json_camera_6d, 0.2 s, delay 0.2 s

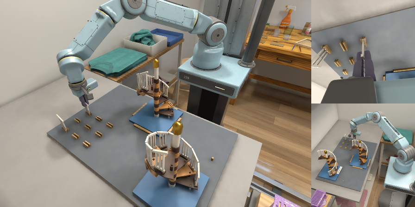R -312 -2 772, 1 77 64, 57 -53 63, 3. Base. Camera 566, -1 -77 -64
{"arm": {"position": [-0.312, -0.002, 0.772], "rotation": [-0.821, -0.355, 0.447, 0.570, -0.527, 0.630], "gripper": 0.003}, "base": [0.000, 0.000, 0.000]}

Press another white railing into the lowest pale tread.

{"arm": {"position": [-0.311, -0.016, 0.766], "rotation": [-0.821, -0.355, 0.447, 0.570, -0.527, 0.630], "gripper": 0.000}, "base": [0.000, 0.000, 0.000]}
